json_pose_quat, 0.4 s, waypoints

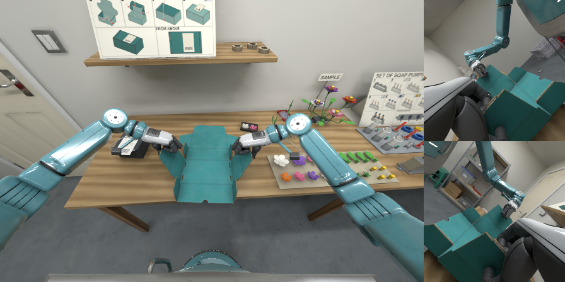R 467 -101 143, 1 34 -94, 3 94 34, 8, tips 16 16 107, 20 36 72, 6 44 74. L 475 143 143, -1 -34 -94, 4 94 -34, 8, tips 16 -16 107, 20 -36 72, 6 -43 74. Base. Head 0 48. Camera 146 0 585, 67 0 -74, 0 -100 0
{"right": {"position": [0.467, -0.101, 0.143], "rotation": [0.002, 0.017, 0.985, 0.171], "gripper": 0.008, "thumb": [0.016, 0.016, 0.107], "index": [0.020, 0.036, 0.072], "middle": [0.006, 0.044, 0.074]}, "left": {"position": [0.475, 0.143, 0.143], "rotation": [0.000, -0.019, -0.985, 0.172], "gripper": 0.008, "thumb": [0.016, -0.016, 0.107], "index": [0.020, -0.036, 0.072], "middle": [0.006, -0.043, 0.074]}, "base": [0.000, 0.000, 0.000], "head": [0.001, 0.836]}

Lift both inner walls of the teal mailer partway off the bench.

{"right": {"position": [0.465, -0.149, 0.121], "rotation": [0.003, 0.017, 0.985, 0.173], "gripper": 0.006, "thumb": [0.016, 0.017, 0.107], "index": [0.018, 0.033, 0.070], "middle": [0.006, 0.043, 0.074]}, "left": {"position": [0.478, 0.190, 0.122], "rotation": [0.000, -0.019, -0.985, 0.174], "gripper": 0.007, "thumb": [0.016, -0.017, 0.107], "index": [0.021, -0.034, 0.071]}, "head": [0.000, 0.833]}
